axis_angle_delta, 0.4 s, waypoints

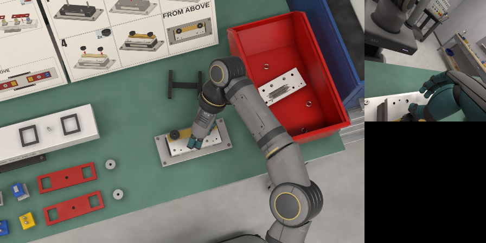R 474 -3 73, 1 0 -100, -64 77 -1, 27, tips 21 23 104, 20 62 105, 6 62 105. Base. Camera 172 149 1264, 28 -9 -95, -29 -96 1

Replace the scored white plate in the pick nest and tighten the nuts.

position: 1.8 -0.8 -0.2; rotation: 0.36 -0.28 0.89 0.2; gripper: 3.3; thumb: -1.3 -0.7 0.0; index: 0.0 0.0 0.0; middle: 0.0 0.0 0.0
base: 0.0 0.0 0.0
